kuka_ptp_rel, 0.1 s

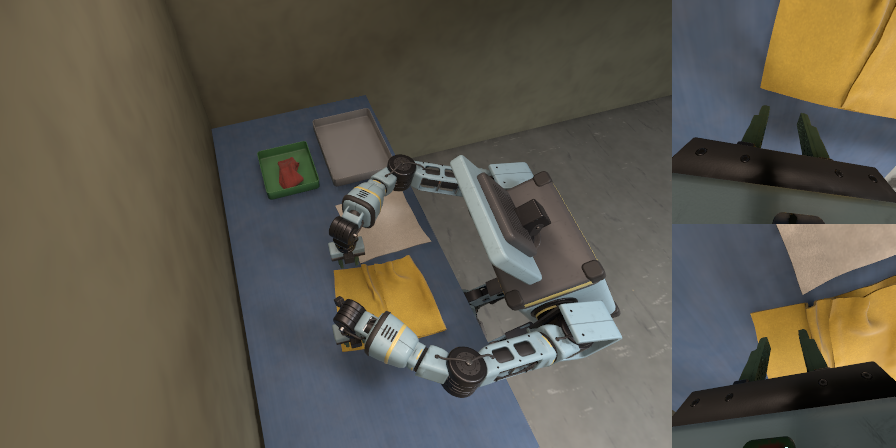R joints 130 24 -91 72 -82 96 -43, 608 -149 896, -6 1 -100, -100 -2 6, 40. L joints 135 15 -100 58 106 -93 -45, 636 124 901, -7 0 -100, -100 -5 7, 40. Torso joints 308. Base. Camera 714 537 2179, -6 -55 -83, -99 16 -4

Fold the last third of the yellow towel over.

R: PTP_REL {A1 0.07, A2 -1.06, A3 0.04, A4 -2.51, A5 -0.12, A6 0.29, A7 -1.44}
